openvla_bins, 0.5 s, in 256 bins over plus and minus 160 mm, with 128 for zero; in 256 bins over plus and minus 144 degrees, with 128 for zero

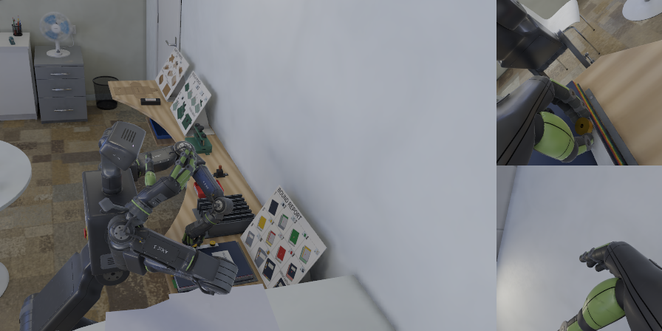R -207 -28 1221, 10 -89 44, 93 -7 -36, 96, tips 15 -12 123, 21 106 124, 4 106 125, -13 107 122, -28 104 102. L -223 323 1937, -10 86 50, 96 -4 26, 20, tips 15 -28 124, 24 -62 126, 6 -62 125, -10 -40 66, -22 -39 60. Base. Camera 2117, 10 -86 -50

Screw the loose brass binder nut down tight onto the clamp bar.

128 129 127 128 128 128 255 128 128 128 128 128 128 128 128 128 128 128 128 128 128 128 129 128 127 122 175 156 5 128 119 126 127 131 127 128 133 127 128 128 124 128 128 125 128 128 128
